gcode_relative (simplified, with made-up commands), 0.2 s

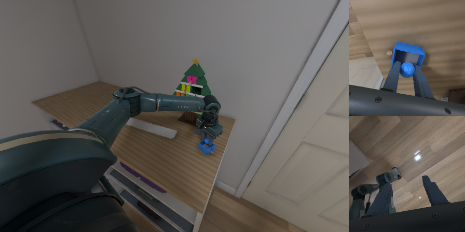R 248 -420 118, -1 0 -100, -26 -97 1, 60. L 544 221 58, 14 -3 -99, 25 97 0, 26. Base. Head 40 34. Camera 97 57 504, 63 53 -56, 64 -77 0

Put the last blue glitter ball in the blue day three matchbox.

T2 G91 G1 X0.2 Y0.0 Z-17.2 A0.0 B0.0 C-0.3 S22.8
